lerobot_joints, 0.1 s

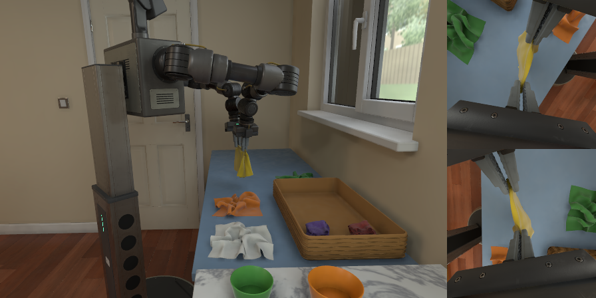R joints 79 34 -96 114 -70 -16 100, 464 -164 1003, 9 20 -98, 92 -40 0, 3. L joints 86 -6 -105 72 -64 7 56, 502 -77 1003, -8 -20 -98, -92 39 0, 7. Torso joints 896. Base. Camera -448 -1094 1299, 63 75 -22, 76 -65 -2
{"right_j1.pos": 79.0, "right_j2.pos": 34.2, "right_j3.pos": -95.6, "right_j4.pos": 114.0, "right_j5.pos": -70.1, "right_j6.pos": -15.8, "right_j7.pos": 99.5, "right_grip.pos": 3, "left_j1.pos": 85.6, "left_j2.pos": -5.7, "left_j3.pos": -105.3, "left_j4.pos": 72.4, "left_j5.pos": -64.1, "left_j6.pos": 7.3, "left_j7.pos": 56.5, "left_grip.pos": 7, "t1.pos": 895.8, "forward.pos": 0.0, "left.pos": 0.0, "turn_left.pos": 0.0}

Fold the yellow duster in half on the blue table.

{"right_j1.pos": 79.0, "right_j2.pos": 34.2, "right_j3.pos": -95.6, "right_j4.pos": 114.0, "right_j5.pos": -70.1, "right_j6.pos": -15.8, "right_j7.pos": 99.5, "right_grip.pos": 0, "left_j1.pos": 85.6, "left_j2.pos": -5.7, "left_j3.pos": -105.4, "left_j4.pos": 72.3, "left_j5.pos": -64.1, "left_j6.pos": 7.3, "left_j7.pos": 56.4, "left_grip.pos": 4, "t1.pos": 895.8, "forward.pos": 0.0, "left.pos": 0.0, "turn_left.pos": 0.0}
